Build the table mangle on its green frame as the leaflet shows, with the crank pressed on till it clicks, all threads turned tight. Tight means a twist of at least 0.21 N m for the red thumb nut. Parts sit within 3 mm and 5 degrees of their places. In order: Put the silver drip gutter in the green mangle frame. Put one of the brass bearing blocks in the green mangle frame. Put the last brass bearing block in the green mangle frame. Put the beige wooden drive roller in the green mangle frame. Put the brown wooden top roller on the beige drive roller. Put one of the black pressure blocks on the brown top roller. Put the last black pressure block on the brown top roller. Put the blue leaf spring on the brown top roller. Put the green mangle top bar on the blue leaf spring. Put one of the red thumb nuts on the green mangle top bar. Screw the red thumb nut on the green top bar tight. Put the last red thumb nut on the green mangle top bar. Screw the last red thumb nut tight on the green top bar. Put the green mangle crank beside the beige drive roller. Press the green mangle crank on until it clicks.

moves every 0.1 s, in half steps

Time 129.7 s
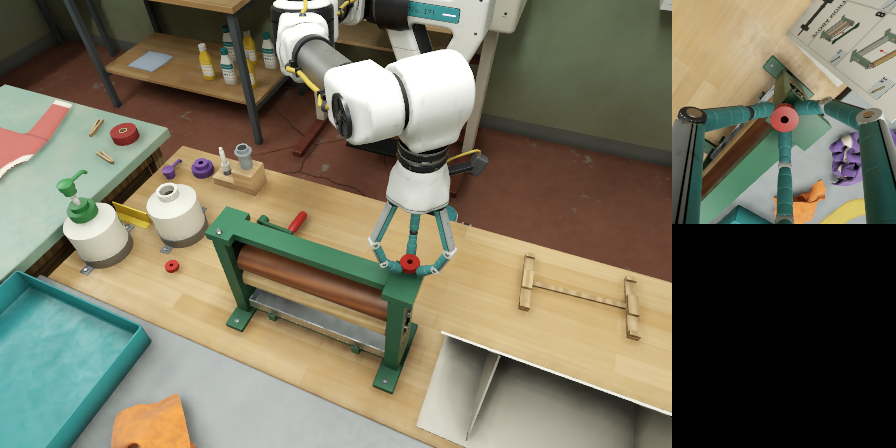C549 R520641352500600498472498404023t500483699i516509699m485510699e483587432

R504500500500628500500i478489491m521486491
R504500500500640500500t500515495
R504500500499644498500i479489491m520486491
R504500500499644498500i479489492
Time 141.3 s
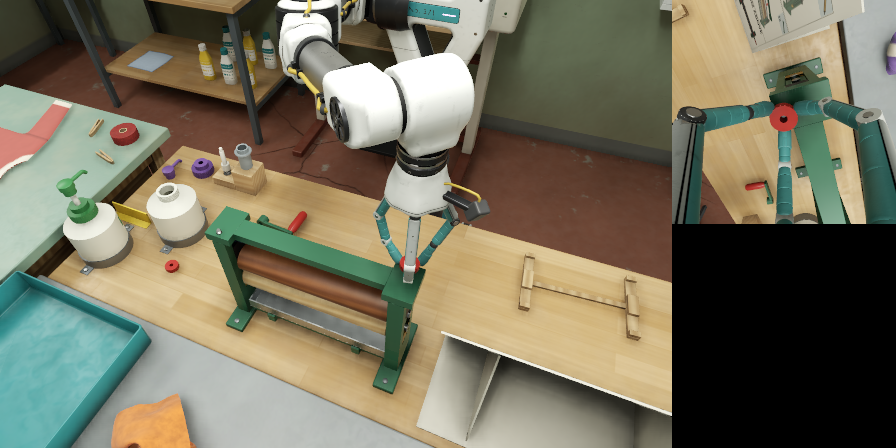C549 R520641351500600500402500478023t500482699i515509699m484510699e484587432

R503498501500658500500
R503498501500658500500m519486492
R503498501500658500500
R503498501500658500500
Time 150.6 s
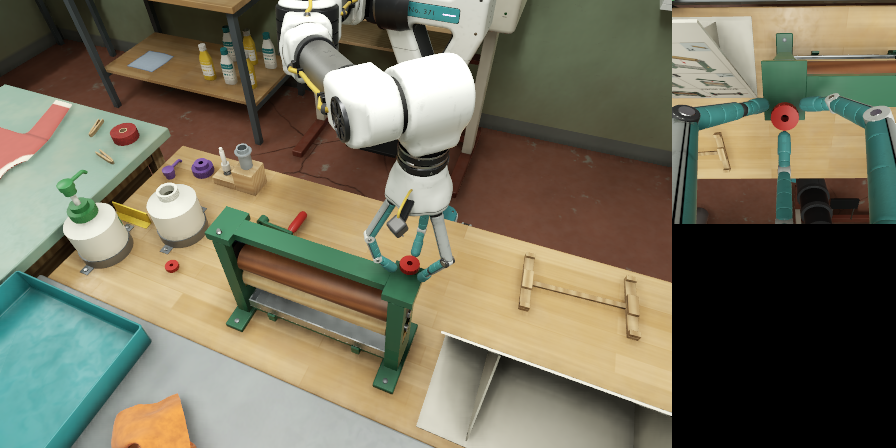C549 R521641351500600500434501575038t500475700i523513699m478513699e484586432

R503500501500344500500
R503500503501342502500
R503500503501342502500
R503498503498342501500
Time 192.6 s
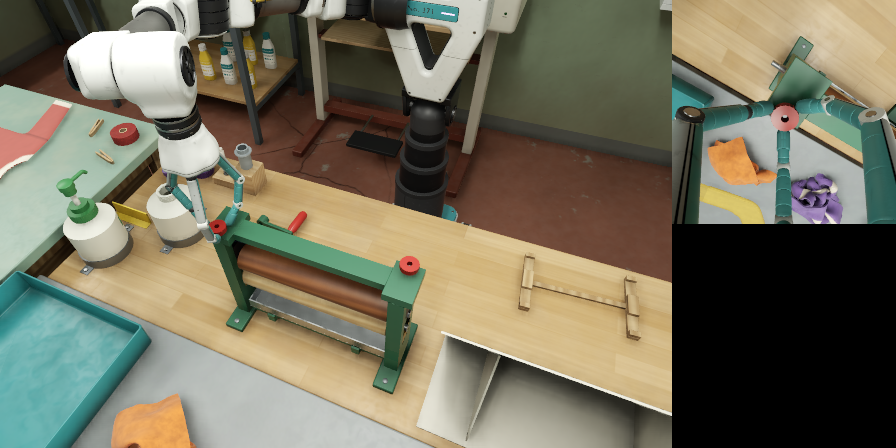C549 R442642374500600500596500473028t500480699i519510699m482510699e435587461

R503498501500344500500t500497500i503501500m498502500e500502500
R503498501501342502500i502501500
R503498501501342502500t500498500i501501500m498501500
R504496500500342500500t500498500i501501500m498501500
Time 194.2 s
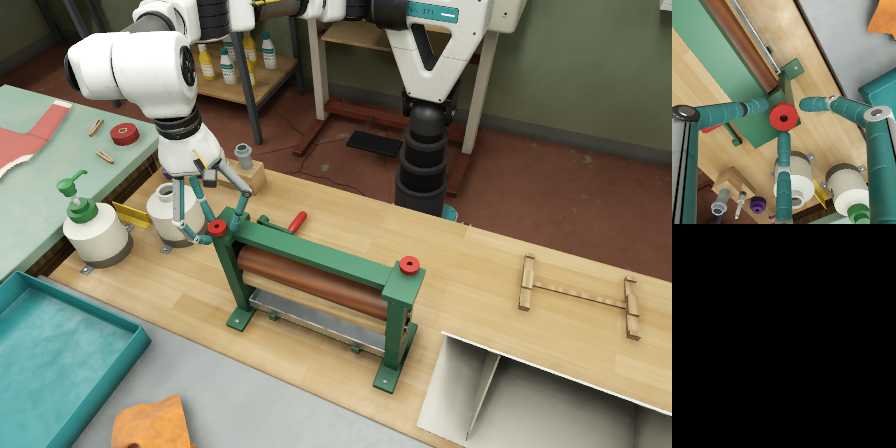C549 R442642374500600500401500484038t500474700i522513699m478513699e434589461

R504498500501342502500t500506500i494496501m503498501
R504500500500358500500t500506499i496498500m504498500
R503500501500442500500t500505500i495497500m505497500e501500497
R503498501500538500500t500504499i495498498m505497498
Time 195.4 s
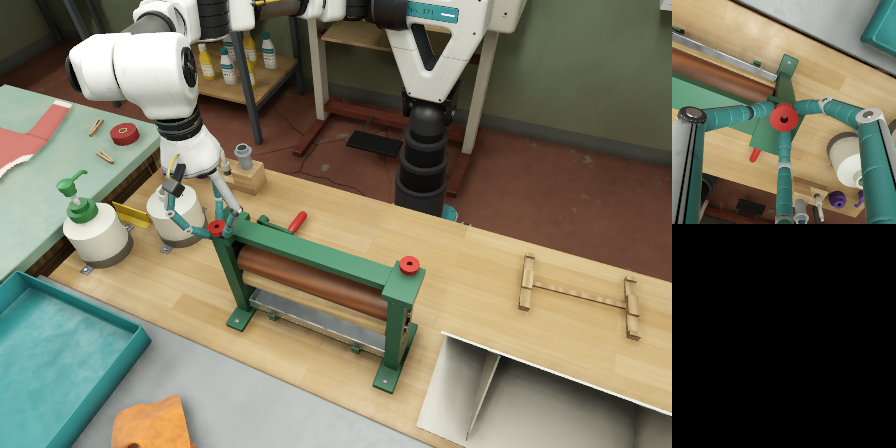C549 R443642374500600500422500562023t500482699i516509699m484510699e434589461

R503496501500658500500e504494499
R503496503498656501500
R503496503498656501500
R503498503498658501500
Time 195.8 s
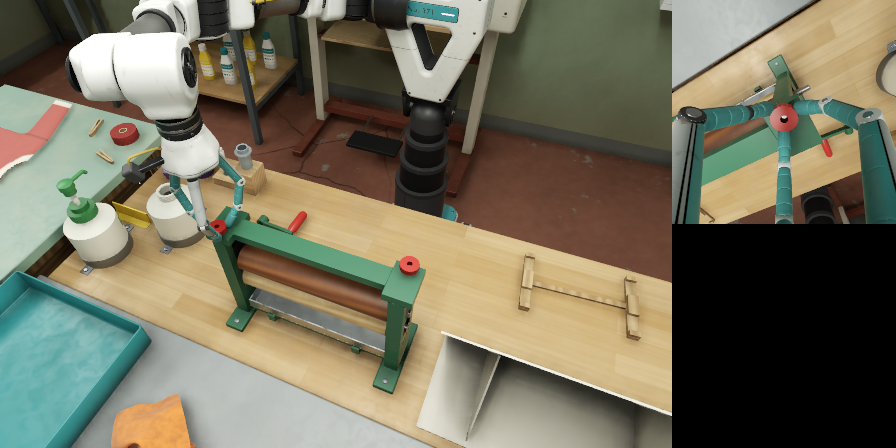C549 R443642374500600500499500600023t500482699i516509699m484510699e434587462

R503496501500658500500
R503496501500658500500
R503496501500658500500
R503496503500658500500
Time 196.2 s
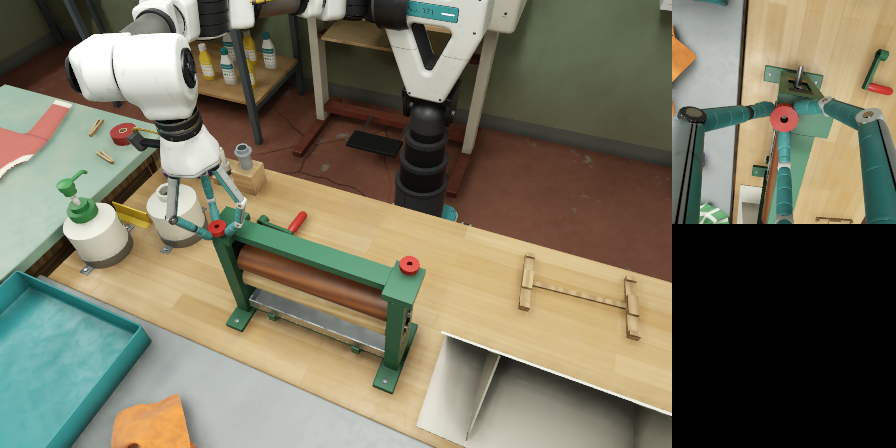C549 R443642374500600500578500563023t500482699i516509699m484510699e435587461

R503496503498658501500
R503496503498656501500
R503496501498656501500
R503496501500658500500
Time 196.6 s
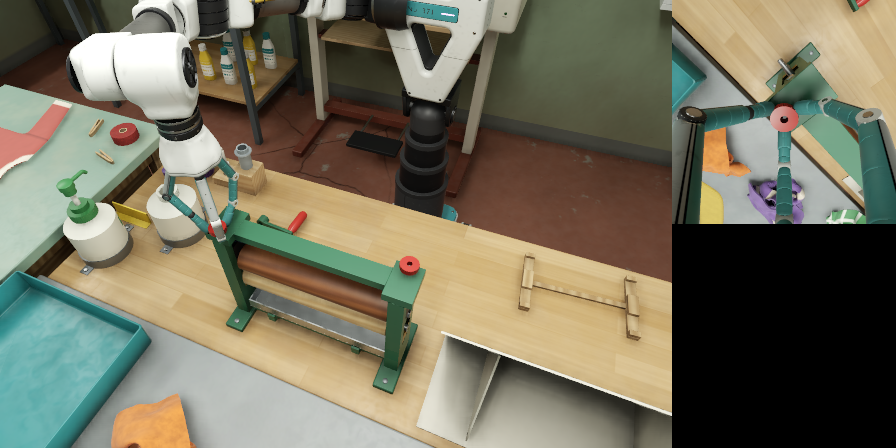C549 R443642374499600500598501479023t500482699i516509699m484510699e434587462

R503496501500658500500e504494500
R503496501500650500500m517486493
R503496501500608500500
R503496501500560500500
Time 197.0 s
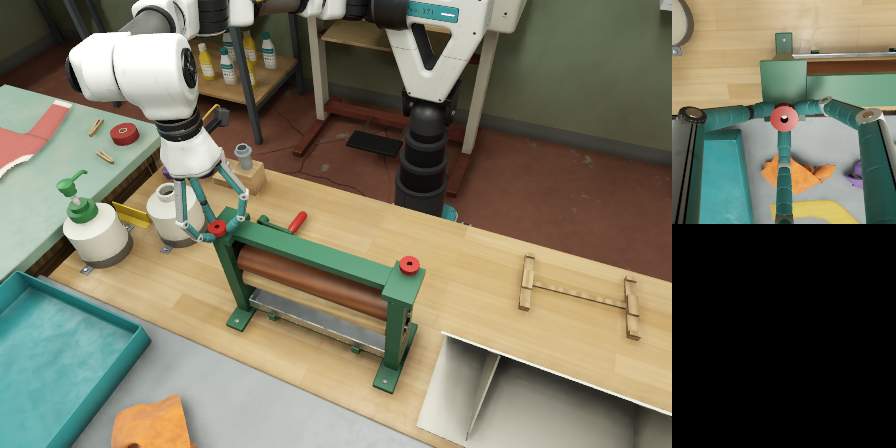C549 R443642374499600500556500417023t500482699i516509699m484510699e435586462

hold
hold
hold
hold
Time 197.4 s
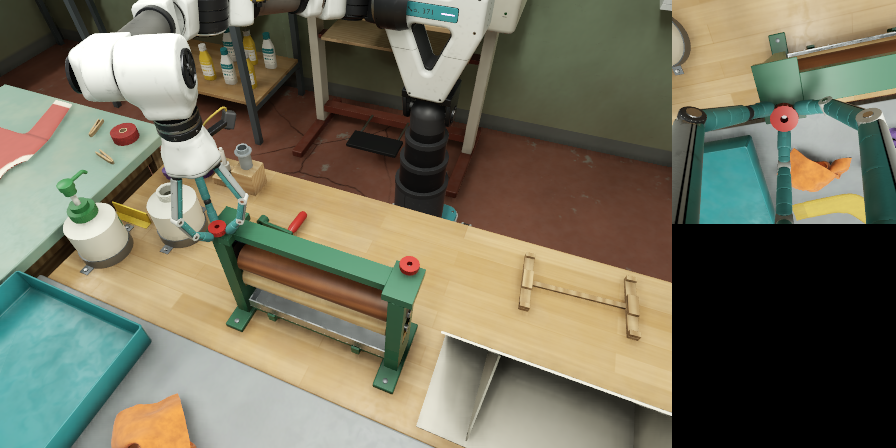C549 R443642374500600500541500409023t500482699i516509699m484509699e435586462

R503496501500452500500t500508498i489495497m509493497
R503494501500404500500t500501500i500500501m500500501
R503494501500368500500t500499500i501500500m500501500
R503496501500356500500t500499499i502500499m499501499
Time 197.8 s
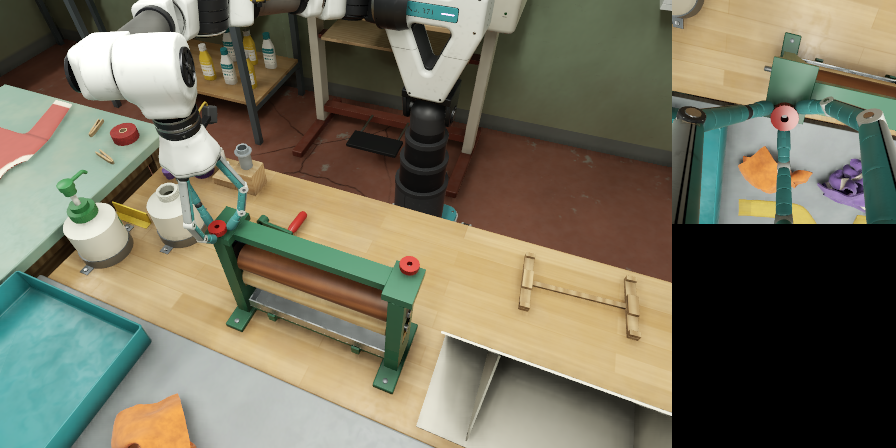C549 R442642374500600500581500441028t500480699i518511700m482510700e435586462

R503498501500352500500t500498499i502500499m499501499
R505498502501350502500t500498500i502500500m498502500
R503498503501350502500t500496500i503502500m496502500
R505498502501350502500t500496501i503502500m497502500
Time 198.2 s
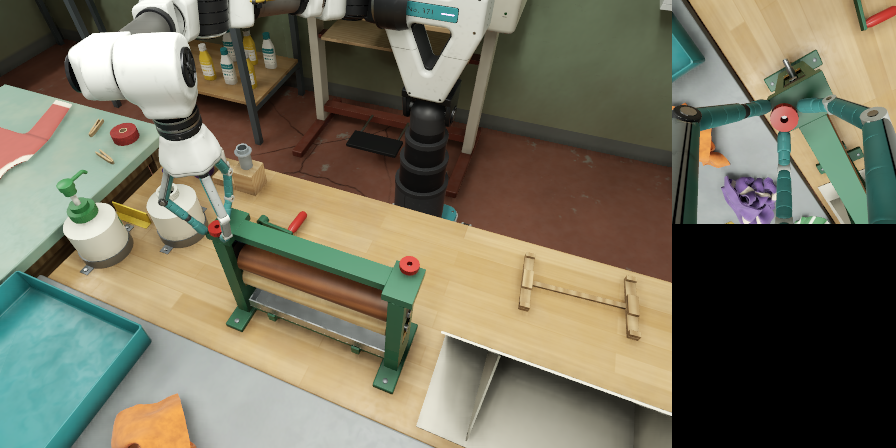C549 R442642374499600500598500521034t500477699i521512699m479512699e435587462

R504496500500350500500m498501500
R503496501500350500500
R503496501500350500500t500499500
R503498501500350500500
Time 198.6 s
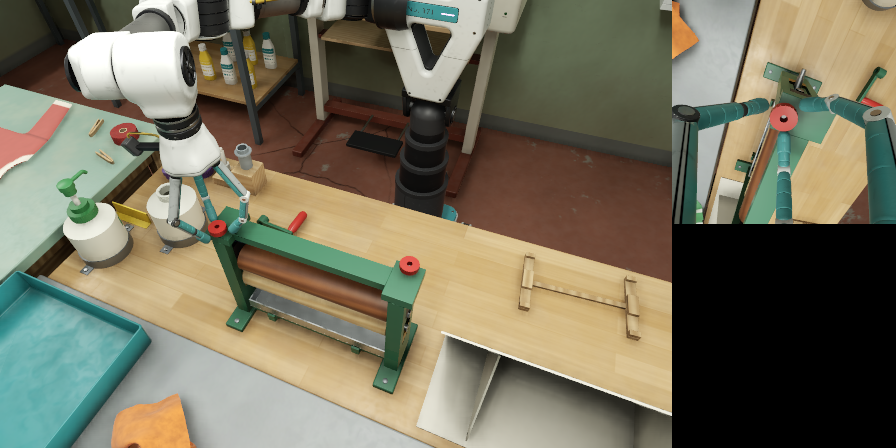C549 R443642374500600500557500582037t500475699i522513699m479512699e435587461

R503498501500350500500
R503498501500350500500
R504498500501350502500
R505498502501350502500
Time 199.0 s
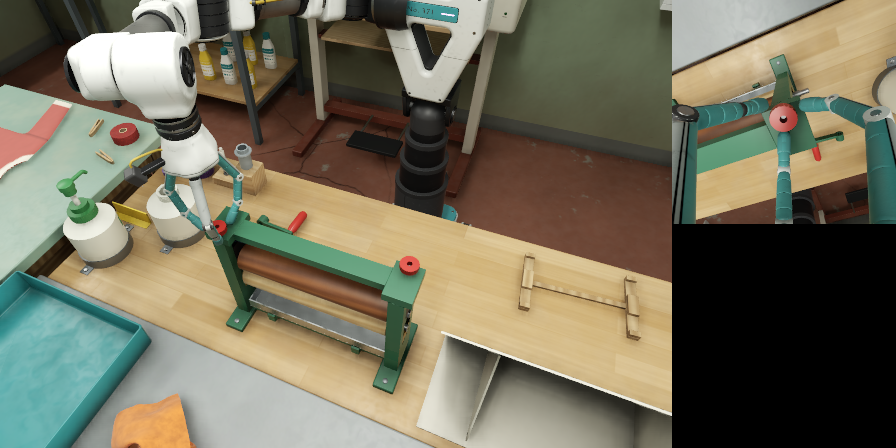C549 R442642374500600500475500597038t500474699i522513699m479512699e435588461

R505498502501350502500
R503498503500350500500
R501496502500350500500
R503496501500350500500
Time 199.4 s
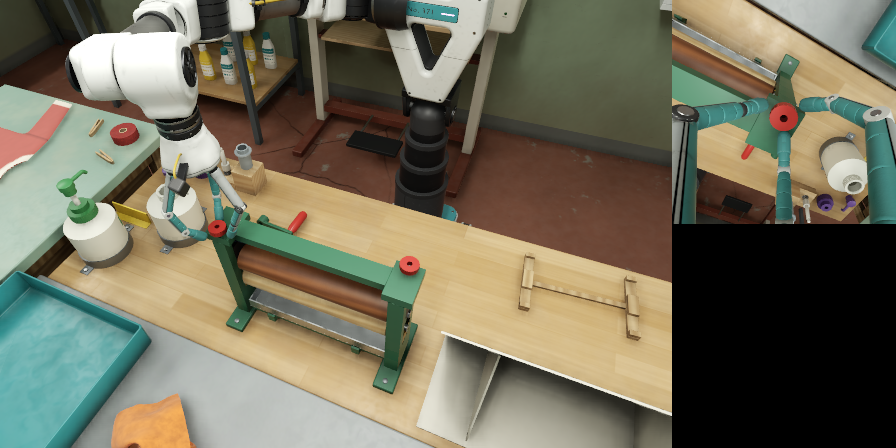C549 R442642374500600500406500535038t500474699i522513699m479512699e434589461

R503496501500350500500e502498495
R503498501502350499500t500502500i498499500m502499500
R503498501500350500500t500504500i496498500m503498500
R503500501501366502500t500504500m503498500
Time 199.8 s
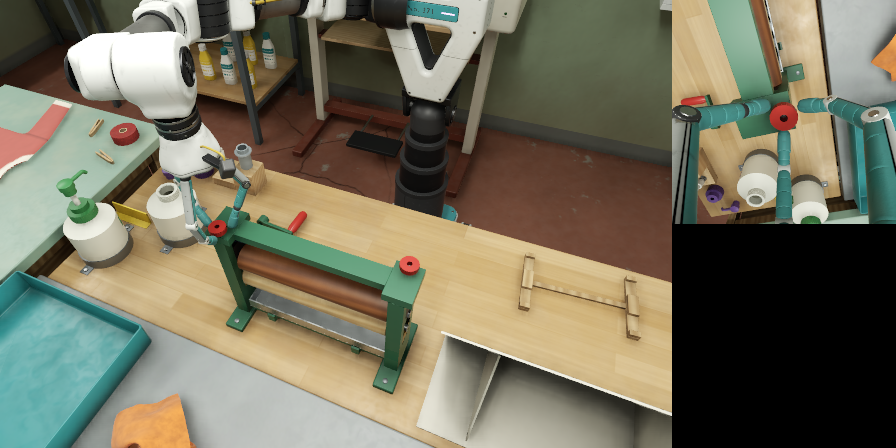C549 R443642374500600500412500452032t500477699i519511699m481511699e435589461

R503500501501446502500t500504500i496498500m503498500
R503498501500540500500t500504500i496498500m503498500
R504496500500612500500t500504500i497498500m503498500
R504498500500644500500t500505498i494496498m505497498
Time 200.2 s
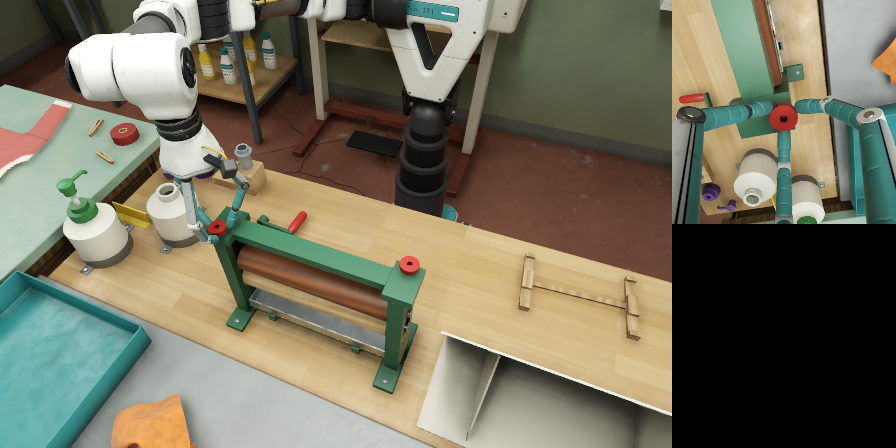C549 R443642374500600500409500459027t500480700i518510700m483510699e435589461

R503498501500654500500t500514495i482491493m517490493
R503498501498656501500t500522491i471485487m527484487
R503496501498656501500t500527489i465481483m533480484
R503496503498656501500
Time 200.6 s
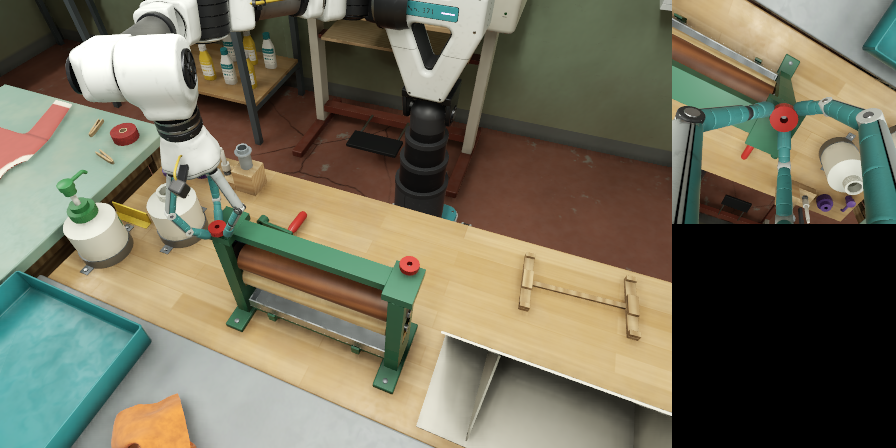C549 R443643374500600500416500554023t500482698i515509699m485509698e435589461

R503496501498656501500m533480484
R503496503500656500500e502496499
R503496501500656500500t500522492i470484486m529482486
R503496501500656500500t500517495i475488490m522484491
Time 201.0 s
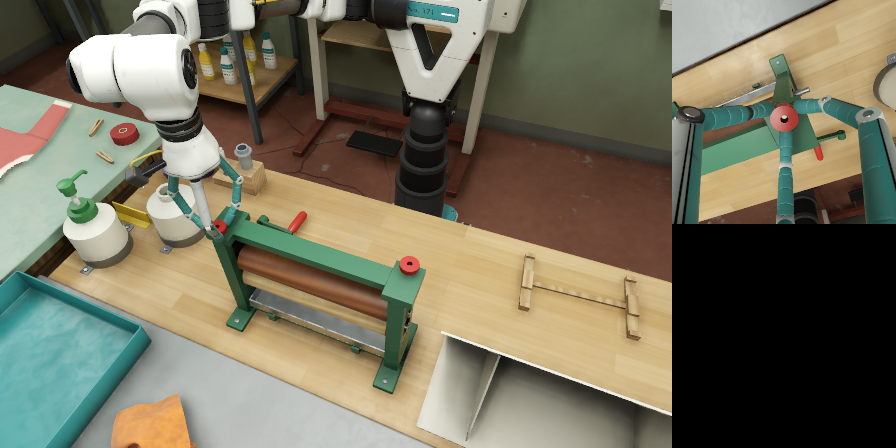C549 R443643374500600500488500599023t500482698i517507699m486511698e435588461

R501496502498656501500t500518494i472489489m522482490
R503496503498648501500t500521493i468490487m524477487
R503496503500608500500i467491486m525475486
R504496500500560500500t500524491i464491485m528472484
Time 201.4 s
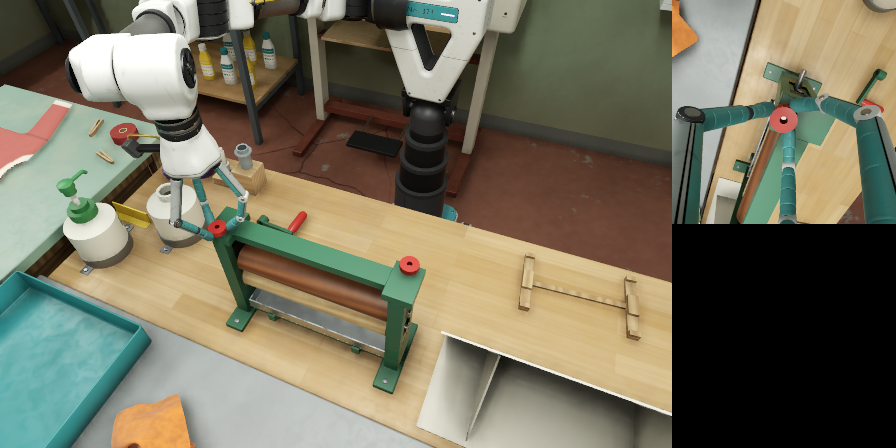C549 R442643374500600500559500580023t500482698i517504698m488515698e434588462

R504496500t500525490i462493484m527469483
Rm525467483
Ri462493484m524466484
Rm524465483
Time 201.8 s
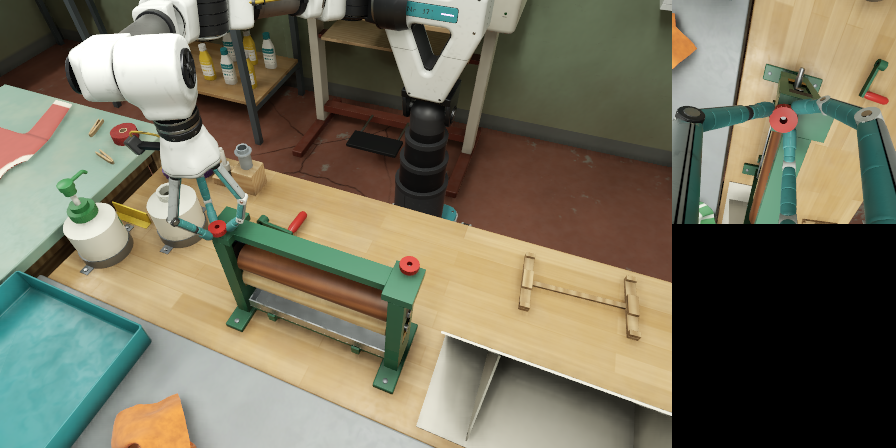C549 R442643374500600500563500577022t500482698i515506698m488515698e434588461

R504496500500508500500m523464483
R504496500500518500500
R504496500500528500500
R504496499500534500500i464491485m523464483
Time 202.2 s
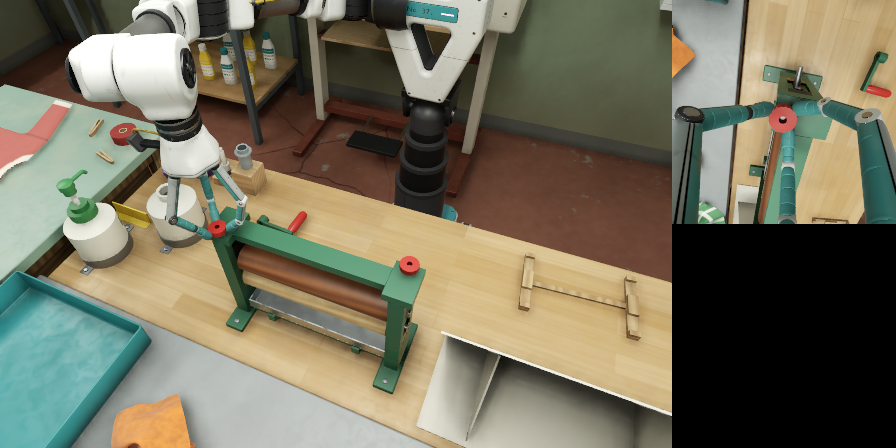C549 R443642374500600500569500573022t500482698i514508698m488513698e435588461

R504496499498530501500
Ri465492485m522462483
hold
Rt500525491i463490484m528472483
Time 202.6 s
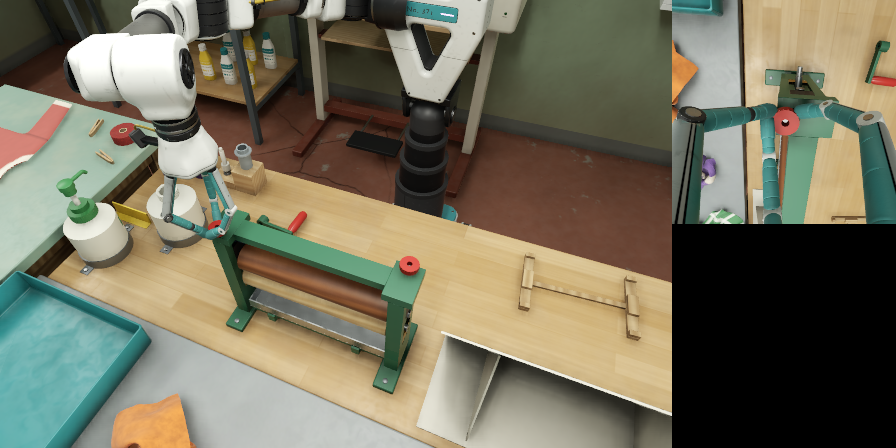C549 R442643374499600500577501563020t500485697i513512698m491485691e434588462

Rt500521493i465484483m524507493
Rt500515495i476484488m518511497
R521494494500500500500t500509497i485489493m509503498
R522492496t500502499i494496498m504502500
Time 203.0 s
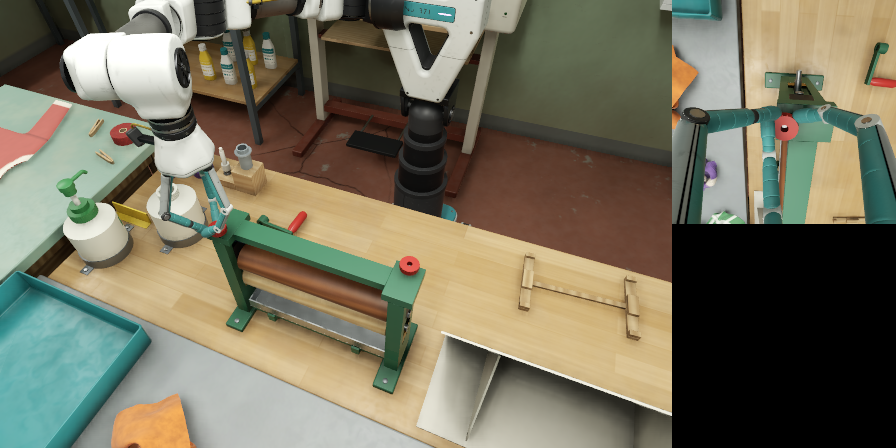C549 R440643375499600500578501562016t500489696i508513697m493483691e434587462

R522490496t500499500i499500500m499499500
Rt500499500i499501500m499500500
Rt500500499i499502499m499501500
Rt500501499m500502500
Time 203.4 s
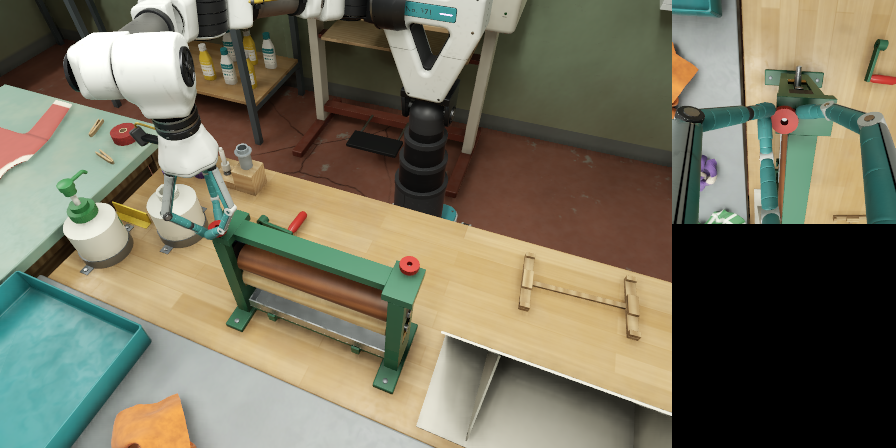C549 R442642374499600500578501562026t500483697i513515699m489482691e435587461

Rt500497500i502502499m495508502
Rt500488501i511502500m483515505
Rt500482502i516502500m482521506
Rt500486502i512501501m487525506
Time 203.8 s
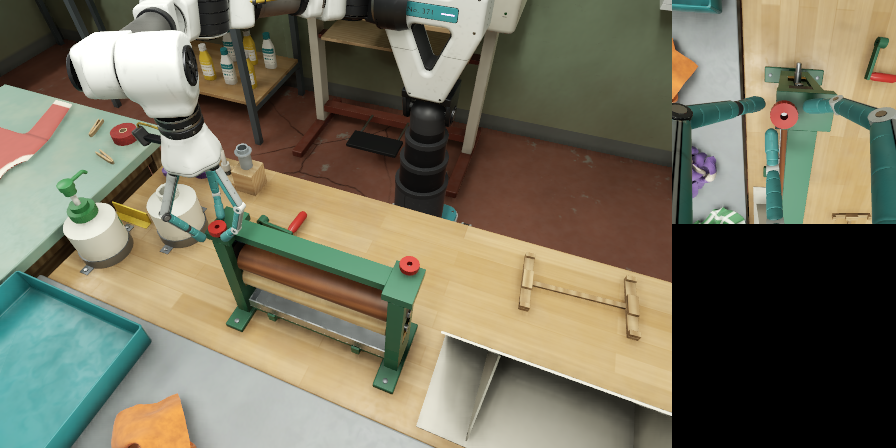C549 R443642374499600500578501563048t500467699i526517698m473502697e435587461

Rt500497501i505499501m497517503
Rt500503500m500509501
R501498502500498500500t500502500m504502500
R501498502500488500500t500504500i496497500m504499500
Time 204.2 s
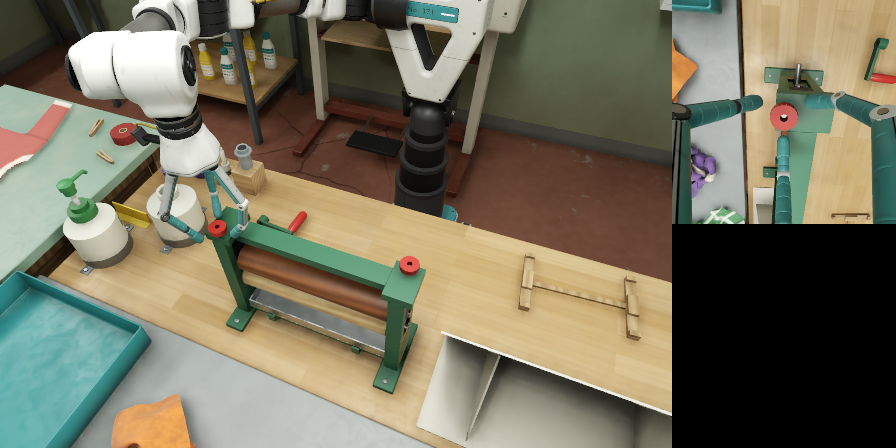C549 R443642374500600500577501563050t500467699i528516699m474515699e435587461

R501500502502478499500m504498500
R503500501502480499500t500504500i496498500m503498500
Rt500504500i497499500
Rt500506499i492495498m508496498
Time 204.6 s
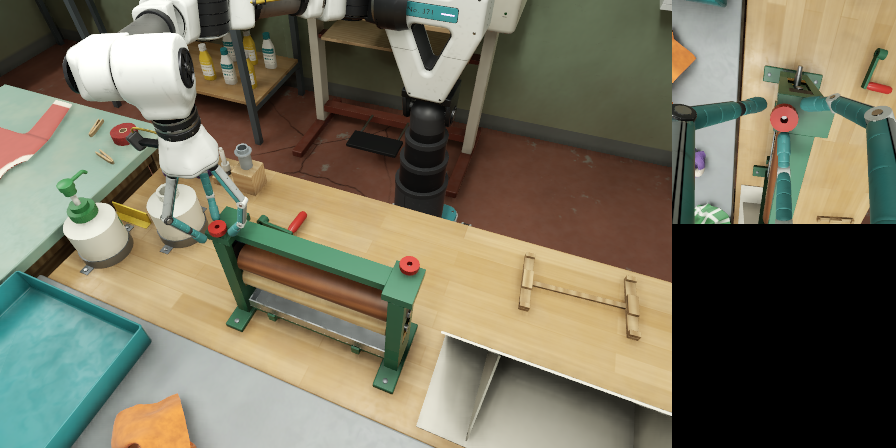C549 R442642374500600500571500570040t500473699i523513699m478513699e435587461

Rt500501500i499499500m501500500
Rt500505499i493496498m507496498
Rt500499501i503502501m496502501
Rt500503501i498499501m502499501
Rt500503501i499499501m497501501
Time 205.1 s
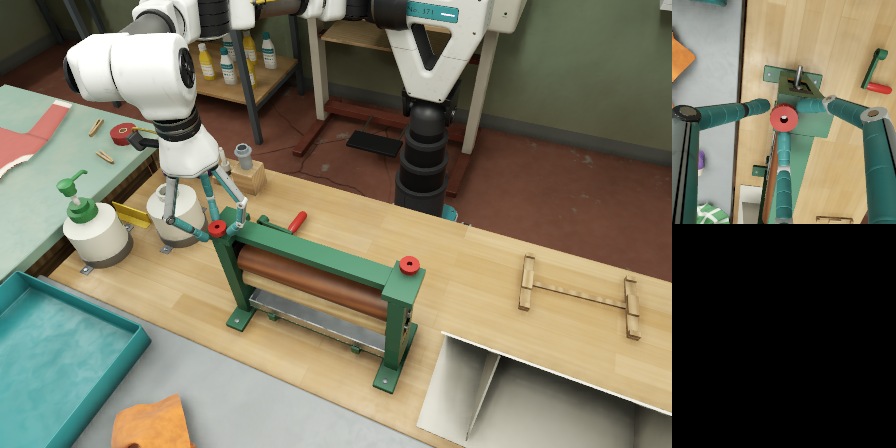C549 R442642374500600501571500571032t500477700i519511699m481511699e435588461

Rt500505500
Rt500505500i496498500m498501500
Rt500506498i492496498m510495498
Rt500514495i482490493m521488493
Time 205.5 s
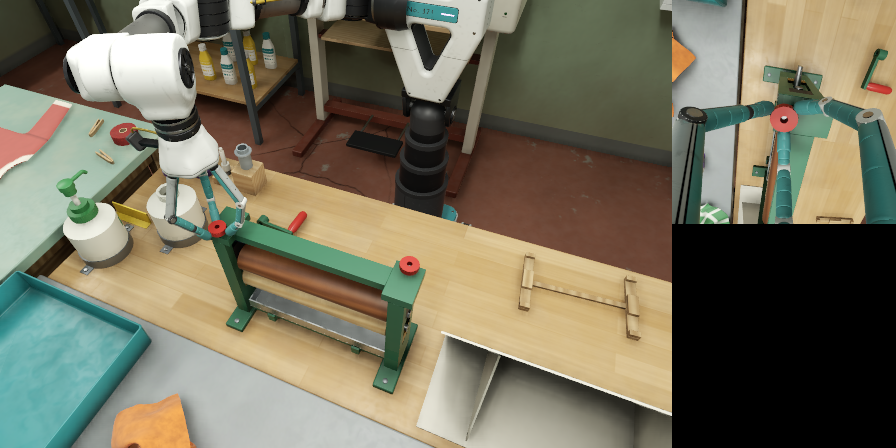C549 R442642374500600501571500570025t500482699i516509699m482510699e435587461

Rt500511496i485491494m517491495
Rt500514495i481489492m518490493
R503496503t500516494i478487491m521488492
Rt500518494i476486490m523487491
Rt500517494
hold
Ri477486490
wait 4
R505494502
Ri477485490
hold
hold
R503494503498516501500
